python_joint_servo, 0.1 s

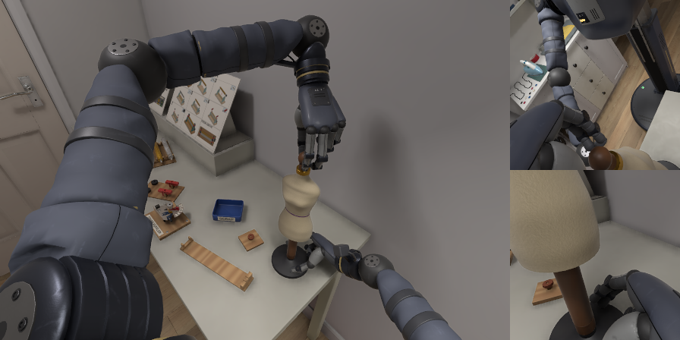R joints 54 -12 -80 40 117 -35 -19, 483 279 823, -50 57 -66, 69 72 10, 66, tips 21 6 124, 24 87 125, 9 87 124, -10 41 64, -21 39 58. L joints 123 51 -116 80 146 -99 -96, 476 282 1158, 1 1 -100, 58 82 2, 31, tips 15 -23 124, 24 -70 126, 6 -69 125, -10 -40 66, -21 -40 59. Torso joints 712. Base. Head 45 37. Camera 110 60 1438, 57 57 -60, 71 -71 0
right.servo_j([0.936, -0.204, -1.388, 0.700, 2.038, -0.606, -0.338])
right.gripper.move(0.066)
right.move_thumb(0.021, 0.006, 0.124)
right.move_index(0.024, 0.087, 0.125)
right.move_middle(0.009, 0.087, 0.124)
right.move_ring(-0.010, 0.041, 0.064)
right.move_little(-0.021, 0.039, 0.058)
left.servo_j([2.147, 0.893, -2.025, 1.399, 2.540, -1.732, -1.673])
left.gripper.move(0.031)
left.move_thumb(0.015, -0.023, 0.124)
left.move_index(0.024, -0.070, 0.126)
left.move_middle(0.006, -0.069, 0.125)
left.move_ring(-0.010, -0.040, 0.066)
left.move_little(-0.021, -0.040, 0.059)
torso.move(0.712)
base.move(0.000, 0.000, 0.000)
head.move(0.786, 0.645)

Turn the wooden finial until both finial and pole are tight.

right.servo_j([0.927, -0.217, -1.391, 0.669, 2.034, -0.607, -0.352])
right.gripper.move(0.064)
right.move_thumb(0.015, 0.008, 0.125)
right.move_middle(0.006, 0.086, 0.125)
right.move_ring(-0.010, 0.041, 0.063)
left.servo_j([2.209, 1.031, -2.047, 1.529, 2.502, -1.485, -1.292])
left.gripper.move(0.032)
left.move_little(-0.021, -0.039, 0.059)
torso.move(0.711)
